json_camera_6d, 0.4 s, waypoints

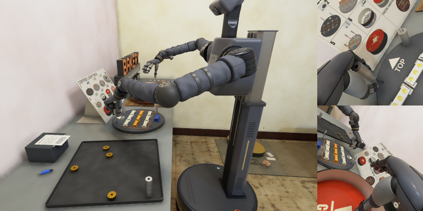R -56 -240 1394, -25 97 0, -51 -14 -85, 96, tips 15 -12 123, 21 106 124, 4 106 125, -13 107 122, -28 104 102. L -247 46 1037, -3 92 39, 82 25 -51, 10, tips 17 -28 124, 16 -62 125, 7 -45 62, -10 -43 56, -22 -42 51. Base. Camera 504, 0 -93 -37
{"right": {"position": [-0.056, -0.240, 1.394], "rotation": [0.821, 0.214, -0.530, -0.512, -0.137, -0.848], "gripper": 0.096, "thumb": [0.015, -0.012, 0.123], "index": [0.021, 0.106, 0.124], "middle": [0.004, 0.106, 0.125], "ring": [-0.013, 0.107, 0.122], "little": [-0.028, 0.104, 0.102]}, "left": {"position": [-0.247, 0.046, 1.037], "rotation": [0.567, -0.306, 0.765, 0.823, 0.246, -0.512], "gripper": 0.010, "thumb": [0.017, -0.028, 0.124], "index": [0.016, -0.062, 0.125], "middle": [0.007, -0.045, 0.062], "ring": [-0.010, -0.043, 0.056], "little": [-0.022, -0.042, 0.051]}, "base": [0.000, 0.000, 0.000]}

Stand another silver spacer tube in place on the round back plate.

{"right": {"position": [-0.057, -0.240, 1.394], "rotation": [0.821, 0.213, -0.530, -0.512, -0.138, -0.848], "gripper": 0.096, "thumb": [0.015, -0.012, 0.123], "index": [0.021, 0.106, 0.124], "middle": [0.004, 0.106, 0.125], "ring": [-0.013, 0.107, 0.122], "little": [-0.028, 0.104, 0.102]}, "left": {"position": [-0.245, 0.045, 1.040], "rotation": [0.570, -0.302, 0.764, 0.821, 0.246, -0.515], "gripper": 0.018, "thumb": [0.016, -0.023, 0.124], "index": [0.015, -0.070, 0.125], "middle": [0.007, -0.043, 0.071], "ring": [-0.010, -0.041, 0.064], "little": [-0.021, -0.039, 0.058]}, "base": [0.000, 0.000, 0.000]}
